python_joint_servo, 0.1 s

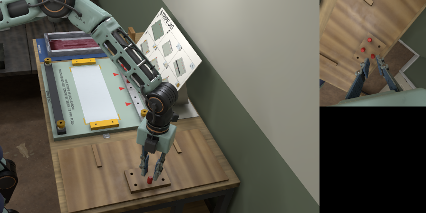R joints 19 60 -25 70 26 55 81, 549 -337 78, 0 0 -100, 78 -63 0, 26. Torso joints 428. Base. Camera 241 -1023 943, 32 71 -63, 94 -32 12
arm.servo_j([0.331, 1.052, -0.434, 1.229, 0.457, 0.957, 1.417])
arm.gripper.move(0.026)
torso.move(0.428)
base.move(0.000, 0.000, 0.000)

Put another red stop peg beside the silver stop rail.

arm.servo_j([0.329, 1.055, -0.434, 1.229, 0.457, 0.953, 1.419])
